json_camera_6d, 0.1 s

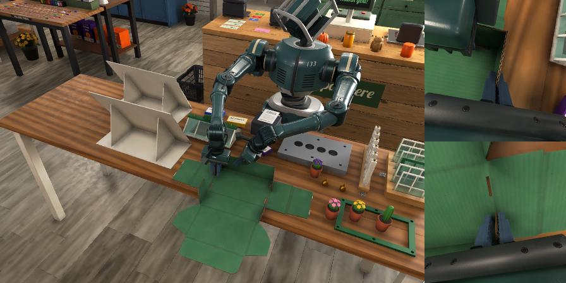R 15 131 1348, 0 78 62, -95 -19 24, 13. L 105 89 1357, -51 54 67, 36 -57 74, 3. Base. Camera 960, 0 -79 -62
{"right": {"position": [0.015, 0.131, 1.348], "rotation": [-0.303, 0.591, -0.748, -0.953, -0.187, 0.239], "gripper": 0.013}, "left": {"position": [0.105, 0.089, 1.357], "rotation": [-0.779, -0.620, -0.100, 0.360, -0.572, 0.737], "gripper": 0.003}, "base": [0.000, 0.000, 0.000]}

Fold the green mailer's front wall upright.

{"right": {"position": [0.002, 0.125, 1.330], "rotation": [-0.336, 0.537, -0.774, -0.942, -0.205, 0.267], "gripper": 0.040}, "left": {"position": [0.105, 0.089, 1.358], "rotation": [-0.783, -0.613, -0.109, 0.352, -0.581, 0.734], "gripper": 0.000}, "base": [0.000, 0.000, 0.000]}
